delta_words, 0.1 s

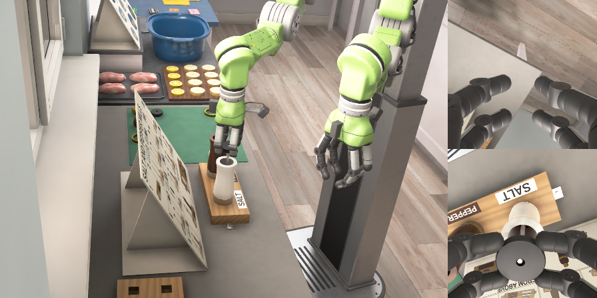R 66 701 1164, 3 100 3, -18 4 -98, 24, tips 19 -22 129, 18 18 129, -18 18 129, -18 -20 130. L 283 600 925, 0 100 0, 60 0 -80, 21, tips 18 18 147, 18 -18 147, -18 -18 146, -18 18 147. Base. Camera 887, 4 51 86, 100 -8 0

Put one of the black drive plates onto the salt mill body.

R down 25 tipaway 0 close 14t500499499i500497499m500497499r500506498 L right 0 open 1t500500500i500500499m500501500r500500500 B500500500
